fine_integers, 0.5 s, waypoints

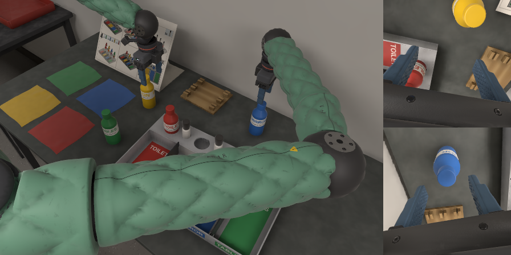R 909 -283 197, 0 0 -100, -100 -9 0, 60. L 734 96 204, 0 -1 -100, 100 9 0, 80. Base. Camera 121 -577 922, 52 41 -75, 62 -79 0
90931,-28308,19676,23177,-21144,36,6019,73412,9641,20383,21146,23172,-73,7965,0,0,0

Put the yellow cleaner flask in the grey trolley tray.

90934,-28200,19711,23177,-21140,37,6019,75644,15608,17102,21145,23182,-37,7965,-1,3,1
